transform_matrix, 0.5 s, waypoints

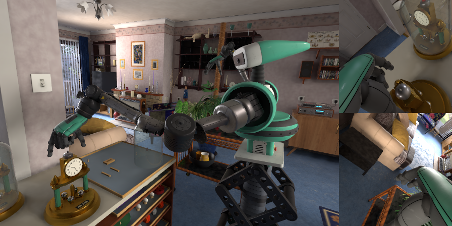R 380 -426 1322, -1 -1 -100, 100 -1 -1, 96, tips 15 -12 123, 21 106 124, 4 106 125, -13 107 122, -28 104 102. L 560 603 1044, 12 -6 -99, -24 -97 3, 68, tips 18 10 124, 15 -103 124, 6 -44 74, -10 -40 66, -22 -39 60. Base. Camera -65 957 1332, 49 -84 -22, -86 -51 4
right matrix: 0.012 1.000 -0.006 0.380 1.000 -0.012 -0.011 -0.426 -0.011 -0.006 -1.000 1.322; gripper: 0.096; thumb: 0.015 -0.012 0.123; index: 0.021 0.106 0.124; middle: 0.004 0.106 0.125; ring: -0.013 0.107 0.122; little: -0.028 0.104 0.102
left matrix: 0.963 -0.240 0.121 0.560 -0.234 -0.970 -0.061 0.603 0.132 0.031 -0.991 1.044; gripper: 0.068; thumb: 0.018 0.010 0.124; index: 0.015 -0.103 0.124; middle: 0.006 -0.044 0.074; ring: -0.010 -0.040 0.066; little: -0.022 -0.039 0.060
base: 0.000 0.000 0.000

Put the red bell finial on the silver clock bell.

right matrix: 0.012 1.000 -0.006 0.379 1.000 -0.012 -0.011 -0.426 -0.011 -0.006 -1.000 1.329
left matrix: 0.963 -0.240 0.121 0.560 -0.234 -0.970 -0.061 0.603 0.132 0.031 -0.991 1.052; gripper: 0.072; thumb: 0.015 0.012 0.123; index: 0.015 -0.106 0.123
